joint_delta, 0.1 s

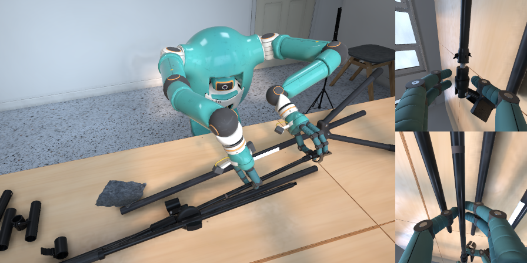R joints 120 38 -66 30 -78 85 8, 732 -125 115, 9 35 -93, -97 -16 -16, 6, tips 0 -12 145, 12 11 146, -12 13 146. L joints 123 52 -92 105 -146 84 -82, 688 113 133, 85 21 -48, -49 -1 -87, 35, tips 0 27 145, 12 -25 147, -12 -25 147. Torso joints 329. Camera 1230 -389 697, -80 18 -58, 25 97 -6

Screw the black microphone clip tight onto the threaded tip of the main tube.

R501503500507500501505494t500526485i500477488m500477489 L507507521526532524520501t500499500i500500500m500500500
